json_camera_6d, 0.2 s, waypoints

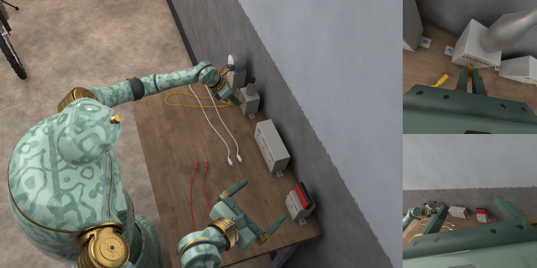R 143 159 843, 71 -41 57, 67 64 -37, 110. L 149 -134 1486, 64 49 60, 28 57 -77, 11. Base. Camera 1226, 0 -55 -84
{"right": {"position": [0.143, 0.159, 0.843], "rotation": [0.216, -0.649, -0.729, 0.670, 0.642, -0.373], "gripper": 0.110}, "left": {"position": [0.149, -0.134, 1.486], "rotation": [0.716, -0.660, -0.228, 0.284, 0.574, -0.768], "gripper": 0.011}, "base": [0.000, 0.000, 0.000]}

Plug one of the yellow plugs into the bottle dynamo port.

{"right": {"position": [0.144, 0.159, 0.844], "rotation": [0.216, -0.649, -0.729, 0.670, 0.642, -0.372], "gripper": 0.110}, "left": {"position": [0.157, -0.138, 1.487], "rotation": [0.708, -0.665, -0.236, 0.283, 0.574, -0.768], "gripper": 0.000}, "base": [0.000, 0.000, 0.000]}
